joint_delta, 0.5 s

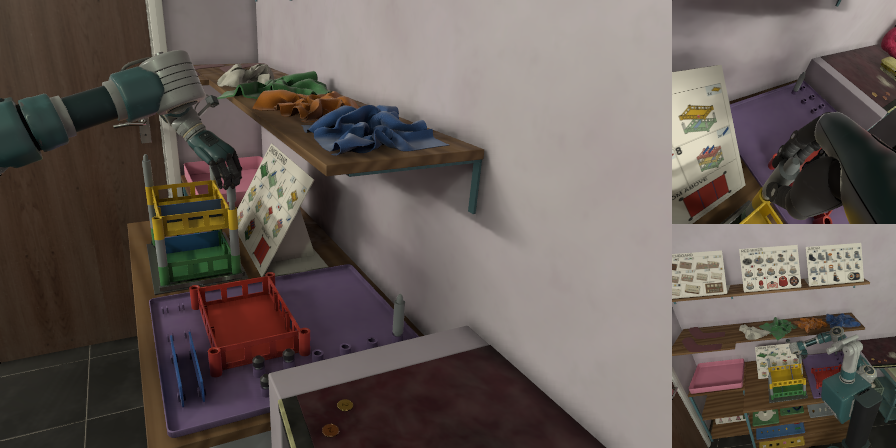R joints 105 13 -114 87 75 -99 157, 609 -50 274, 28 1 -96, 15 -99 3, 15, tips 16 31 125, 21 60 126, 3 62 126, -13 55 121, -28 56 110. Torso joints 750. Base. Camera -66 -1144 679, 64 67 -38, 73 -69 1

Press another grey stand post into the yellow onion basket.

R484495484497491517514485t500512497i500492497m501494498r500500500l500501500 B500500500
